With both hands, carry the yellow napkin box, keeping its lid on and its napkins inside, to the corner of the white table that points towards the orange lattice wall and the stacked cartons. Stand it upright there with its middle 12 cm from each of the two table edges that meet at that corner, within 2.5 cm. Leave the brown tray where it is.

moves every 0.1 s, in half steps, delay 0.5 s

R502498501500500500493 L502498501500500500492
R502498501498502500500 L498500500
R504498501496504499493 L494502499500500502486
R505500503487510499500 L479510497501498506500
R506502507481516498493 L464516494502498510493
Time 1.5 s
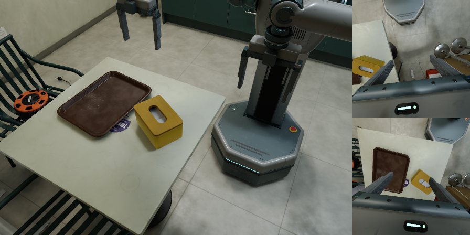C548 R466631465500600500587500450128e483552548 L564639403500600500587500450128e646583384

R504504509475522498500 L447522492503496514500
R503506512468528495493 L436528490504496516492
R502508510464530494500 L428532490504496518500
R502508510462532494493 L425534488505496519493
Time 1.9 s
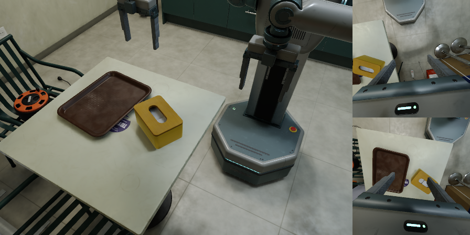C548 R466631465500600499586499449114e483552549 L563640403500600500587500450113e646584384

R502508508464532494500 L424534489505494519500
R502510508464534494493 L424534489505494521492
R501512506464534494500 L424534489505494521500
R499514506463534492493 L424534489505494521493
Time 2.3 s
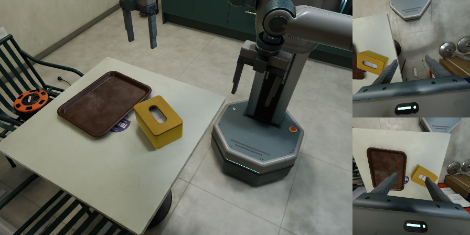C548 R466632466501599484579489439100e481556559 L554644401493600502588507452098e643587384

R499516504465534492500 L425534488505494523500
R497518503465534492493 L426536490505494523492
R498518500470530493500e484634547 L434532491505494521500
R501514496476524495500e479640525 L449526493504496518500
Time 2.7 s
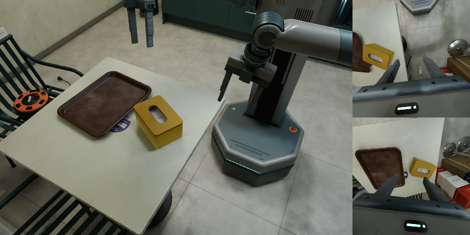C548 R466634468499593464566473430086e479567575 L541649399482598505588518455083e638593384

R504512491483518496500e473658498 L462518494501496514500
R499512496485516497500 L468516495501498512500
R496512501487516495493e488650482 L470514495501498512493
R491520504482522494500e502638491 L460520495504496516500
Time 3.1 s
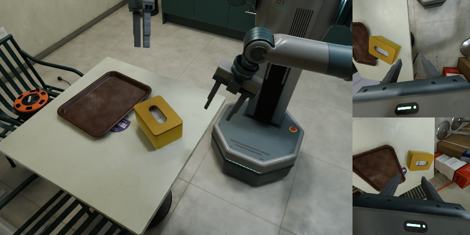C548 R465637468495584446550455426072e477584588 L529656397471595507586530459068e633601385

R488528503478528493500 L450526495505494519500
R489540496472534492500 L439534494508494525500
R483546490470538493500 L431538493508492527500
R481556482470540493500 L428542492507492531500
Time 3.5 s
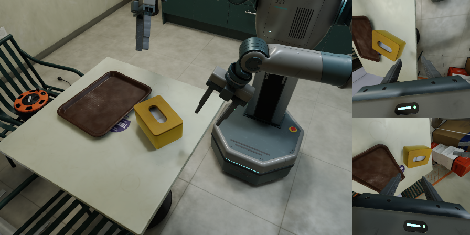C548 R465639467491578438540446426065e473611590 L522659396463593508584537461060e631605385

R481566478472540492500 L429542494508490533500
R479578470473540492500 L431544493509490537500
R475592463476542493500 L433546495509490541500e502584508
R473606453480542494500 L438550498510488545500e510592508
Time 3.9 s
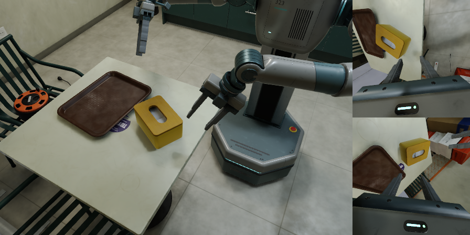C548 R463644467485571431529437428065e475636588 L514663395455589509582545464061e630612385

R475614444485540497500 L444550499511488547500
R483606442492534500500 L457544502512488542500
R490590447499524502500 L472536502511490537500
R496564458504516501500 L484524504507492529500
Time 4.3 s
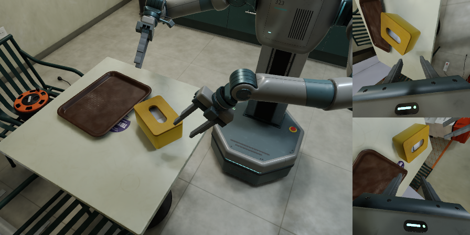C548 R459656463470559425507423436065e481657586 L501671394438577511572562471061e628623386

R501544471 L493516504505494521500
R502524483504504501500
hold
hold
